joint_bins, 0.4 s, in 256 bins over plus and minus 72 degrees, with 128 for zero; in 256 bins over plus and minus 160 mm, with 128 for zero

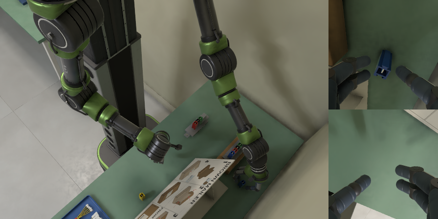R joints -13 -19 99 37 -95 67, 280 -107 864, 0 1 -100, 55 -83 -1, 35, tips 0 -27 146, 12 26 147, -12 26 147. L joints -15 29 33 -1 -28 -160, 614 53 824, -11 -18 -98, 99 0 -11, 35, tips 0 27 145, 12 -26 147, -12 -26 147. Torso joints 808. Base. Camera 597 -458 2019, -34 39 -86, 72 69 2

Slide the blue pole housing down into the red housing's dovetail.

128 128 128 128 128 128 72 128 128 128 128 128 128 128 128 128 128 128 128 128 128 128 39 128 119 128 128 133 129 128 135 128 128 128 128 128
